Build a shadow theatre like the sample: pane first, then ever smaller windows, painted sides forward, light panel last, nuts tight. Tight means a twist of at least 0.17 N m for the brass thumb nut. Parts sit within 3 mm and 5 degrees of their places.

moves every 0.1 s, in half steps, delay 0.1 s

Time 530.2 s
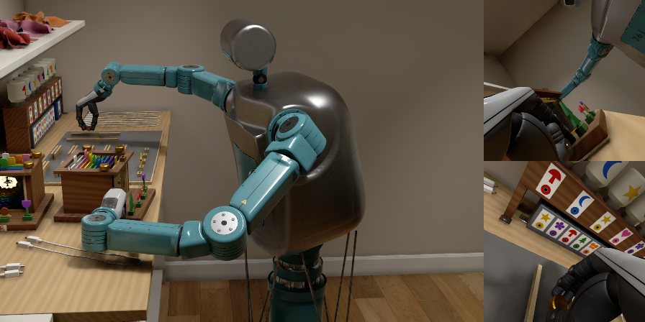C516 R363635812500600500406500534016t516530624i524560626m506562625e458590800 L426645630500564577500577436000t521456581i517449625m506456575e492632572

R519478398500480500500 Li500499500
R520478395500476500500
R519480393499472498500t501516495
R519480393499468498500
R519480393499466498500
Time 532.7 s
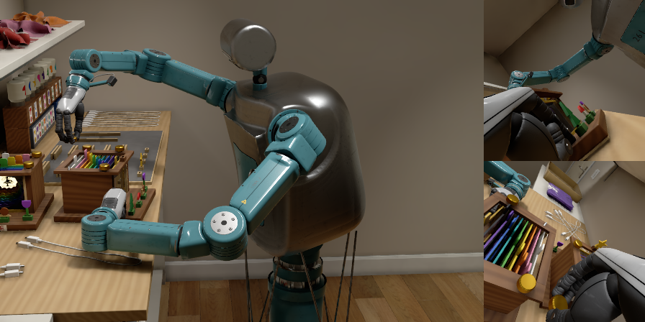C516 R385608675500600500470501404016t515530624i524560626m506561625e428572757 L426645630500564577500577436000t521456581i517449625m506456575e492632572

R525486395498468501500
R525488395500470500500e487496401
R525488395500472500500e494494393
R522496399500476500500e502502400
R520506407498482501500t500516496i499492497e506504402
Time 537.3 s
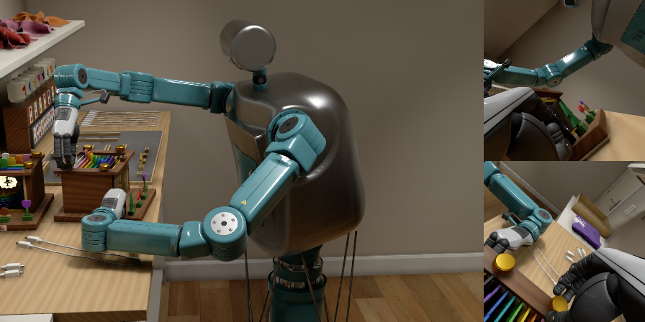C516 R393613636500600500478500403020t515529624i524563625m506564624e423580725 L426645630500564577500577436000t521456581i517449625m506456575e492632572

R502500499500598500500t502517495i499495499m500495498
R501500497500602500500i499494498m500494498e517446485
R501500497500606500500t503516495i499492497m500492497
R501500497500612500500i499492498
R501500497501614502500t503514496i499493498m500493498e537466414
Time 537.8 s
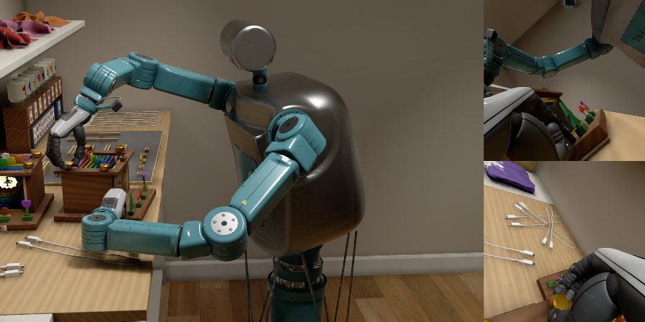C516 R393613636501600500408501461016t514531623i524563625m506563624e427568719 L426645630500564577500577436000t521456581i517450625m506456575e492632572

R501498497501614502500t502509498i499495499m500495499
R501498497501614502500t500502500i500499500m500499500e545514387
R504500498501588502500t500499500i500501500m500501500
R504502498503504501500t500499500i500501500e497520495
R502500499503426501500t501498499i500502499m500501499e459514568
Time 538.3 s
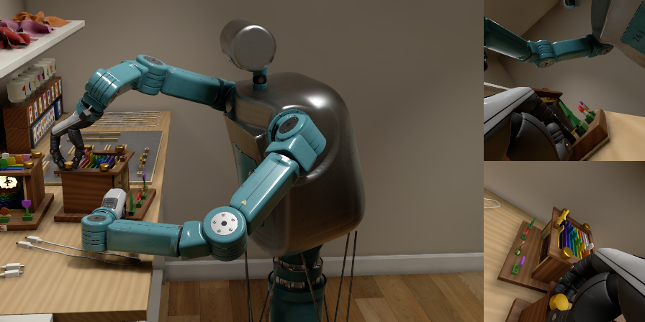C516 R393613635500600500405500530020t514530624i524565625m506566625e434569700 L426645630500563577500577437000t521456581i517449625m506456575e492632572

R499500503500392500500t500498500
R500500500500388500500t500499500e458516602
R500500500500388500500i499500500
R498500501499388498500
R496500502499392498500i500499500e483538545
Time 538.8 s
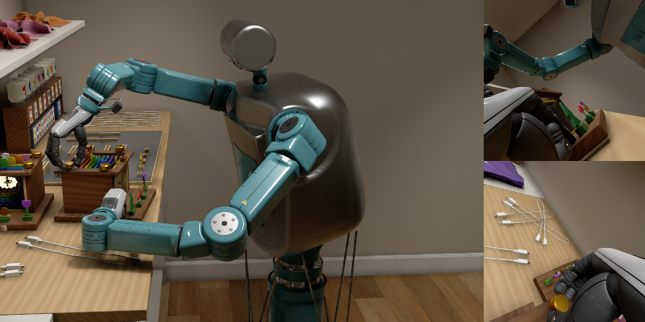C516 R394613636501600500431501427023t514528624i523566624m506566624e424576723 L426645630500564577500577436000t521456581i517450625m506456575e492632572

R496500502500396500500t501501501i501501501m500502501
R497500499500396500500t501502501i501498501 Li499499500
R497502499500402500500t501500501i500498501
R499502498498464501500t501508498i499498499m500496499
R500502500501544502500t502519494i499494498m499491497e498482523
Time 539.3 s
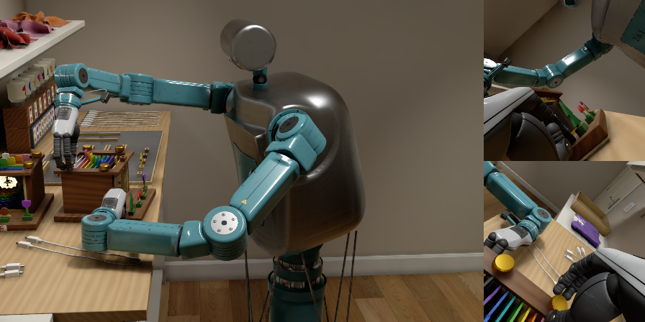C516 R393613636501600500490500400023t515528625i524564625m507568625e423584722 L426645630500563577500577437000t521456581i517449625m506456575e492632572

R501500502501590502500t502524491i499492497m499489496
R501500497500602500500t503519494i499493498m500494498
R501500497500606500500t502516495i498492498m500493498
R501498497500610500500t502515495e520454456
R501500497501614502500t502514496i499493498m500494498
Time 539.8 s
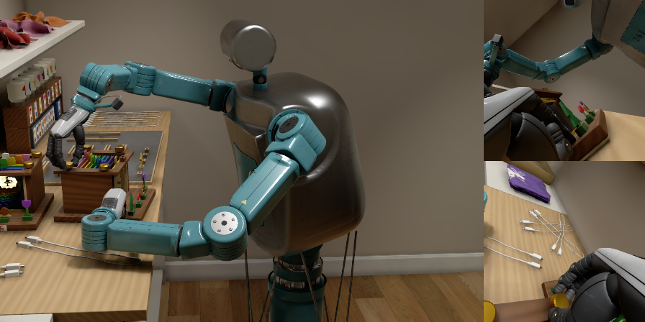C516 R394613636501600500410501455016t514533624i523563625m506564624e425573722 L426645630500564577500577436000t521456581i517450625m506456575e492632572

R499500498501614502500t502512496i499494498
R499498498501614502500t502510497i499495498m500495498e544484397
R499498498503614501500 Li499498500
R502498499503594501500t502509498i499496499m500496499
R503498501501550502500
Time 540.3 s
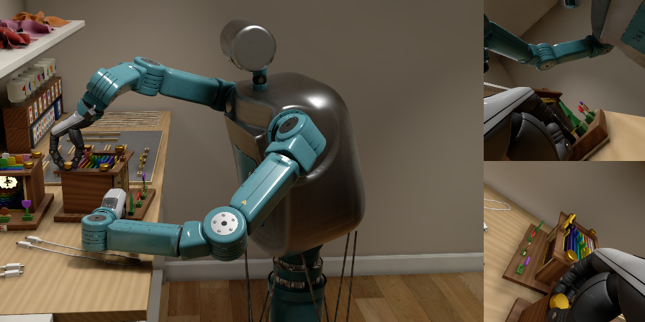C516 R393613635500600500409501541017t514532624i524564625m506565625e435571696 L426645630500563577500577437000t521456581i517449625m506456575e492632572

Ri499495499
R501500502502502499500
Rt501507498
Ri499495499 Li500499499
R501500502500498500500t501504499i499497499m500498499
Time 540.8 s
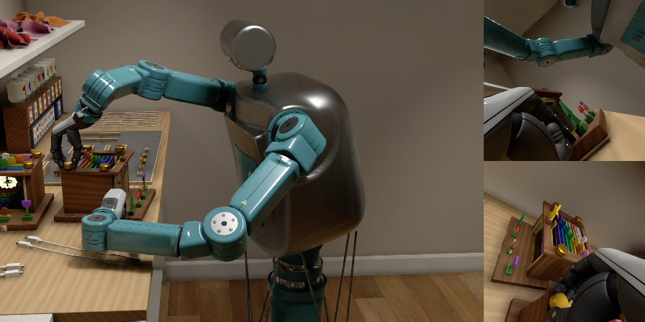C516 R393613636500600500412500547017t515532624i524564625m506565625e437572694 L426645630500564577500577436000t521456581i517449625m506456575e492632572

R501500502500494500500t500501500i500499500m500499500
R499498503500474500500t500499500i500501500m500501500 Li500500499
R498500501500434500500t500499500i500502500m500502500e464482570 Li500500499
R498500501500402500500t500498500i500502500m500503500 Li500500499
R499500503499390498500t499498500i500502500
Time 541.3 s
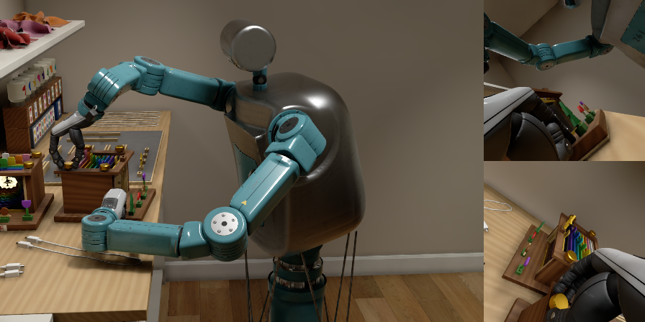C516 R393613636500600500400500506022t516530624i524566625m506567625e430569707 L426645630500564577500577436000t521456581i517449625m506456575e492632572

R498500501499388498500i500501500m500501500
R498500501499388498500i500499500m500499500e470528581
R498500501500390500500t500497500i500499500m500499500
R498500501498394501500i500501500
R496502500497398499500t500502500i500497500m500497500
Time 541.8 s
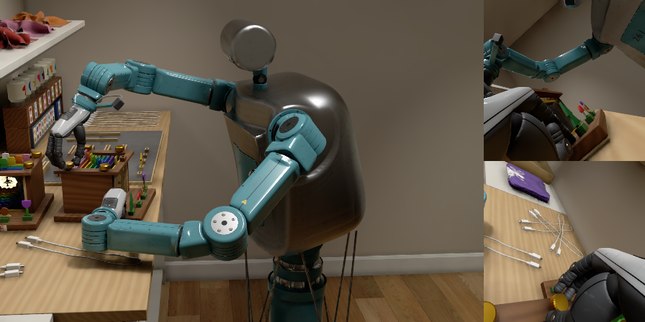C516 R394613636500600501442500418025t515527624i524567625m506567625e423577726 L426645630500564577500577436000t521456581i517449625m506456575e492632572

R495500498499398498500t500505499i500498500m500499500
R497500499500412500500t500502500m500499500
R499500498500482500500t500503500m500499500e502500495
R500500500501556502500t501510498i499496499m500496499
R500500500501594502500t501518495i499492498m500493498
